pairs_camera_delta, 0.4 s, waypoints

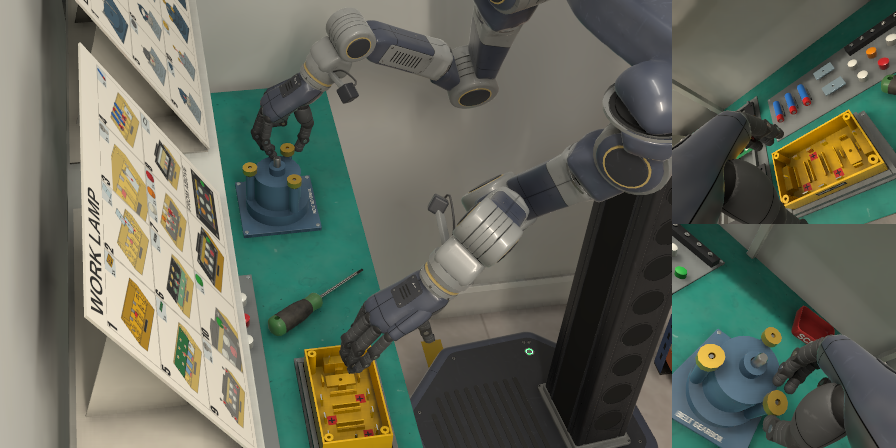R -88 -133 1930, -2 71 70, -97 14 -18, 31, tips 15 24 124, 24 69 126, 6 69 125, -10 40 66, -22 39 60. L 73 166 1552, -3 71 70, 96 -17 21, 96, tips 15 12 123, 21 -106 124, 4 -106 125, -13 -107 122, -28 -104 102. Base. Camera 2146, 3 -71 -70

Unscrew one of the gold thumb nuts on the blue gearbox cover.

R: position x=-1 y=+1 z=+0 rotation rx=-1.0 ry=+35.0 rz=+34.5 grip=+1 thumb thumb_x=+0 thumb_y=+0 thumb_z=+0 index index_x=+0 index_y=+0 index_z=+0 middle middle_x=+0 middle_y=+0 middle_z=+0 ring ring_x=+0 ring_y=+0 ring_z=+0 little little_x=+0 little_y=+0 little_z=-1 | L: position x=+0 y=+1 z=+0 rotation rx=+0.1 ry=+0.0 rz=+0.0 | base forward=+0 left=+0 turn_left=+0.0
